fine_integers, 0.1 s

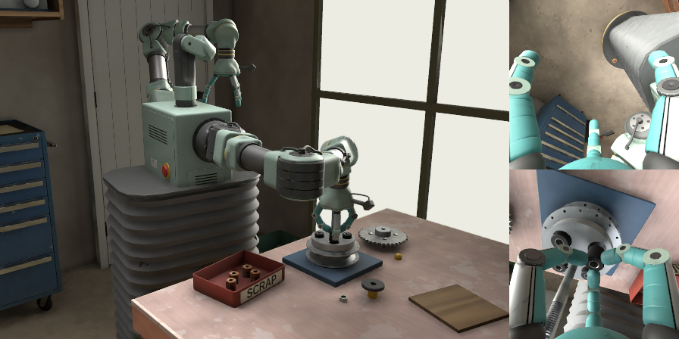R 272 -396 108, 9 13 -99, -99 10 -8, 20, tips 0 -17 131, 16 9 132, -16 9 131. L 291 248 398, 0 0 -100, 0 -100 0, 142, tips 0 82 147, 71 -41 147, -71 -41 147. Base. Camera -576 -1396 636, 50 83 -26, 86 -51 0
27202,-39630,10786,-20111,22060,540,1982,0,-1741,13100,1595,902,13168,-1586,851,13089,29058,24823,39805,31412,9,-28,14210,0,8201,14657,7110,-4105,14653,-7109,-4103,14653,0,0,0

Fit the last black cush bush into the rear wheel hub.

27204,-39690,9845,-20125,22047,509,505,0,-143,12005,-781,-408,10774,522,-441,11286,29076,24834,39798,31409,9,-27,14210,0,8201,14656,7110,-4105,14652,-7109,-4103,14653,9,17,1
